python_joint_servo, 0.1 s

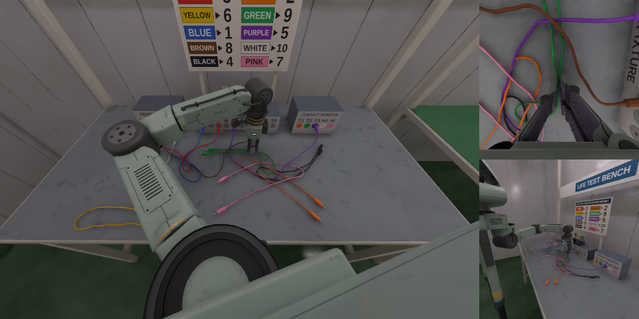R joints -28 93 84 111 -95 -95 33, 637 -214 31, 0 0 -100, 89 -45 0, 4. Torso joints 605. Base. Head -18 52. Camera 227 -23 528, 59 -19 -79, -31 -95 0
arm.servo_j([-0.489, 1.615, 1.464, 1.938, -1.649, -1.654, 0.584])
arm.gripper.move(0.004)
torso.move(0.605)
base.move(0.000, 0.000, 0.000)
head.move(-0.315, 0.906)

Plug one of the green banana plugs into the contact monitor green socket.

arm.servo_j([-0.399, 1.614, 1.464, 1.890, -1.641, -1.653, 0.482])
arm.gripper.move(0.000)
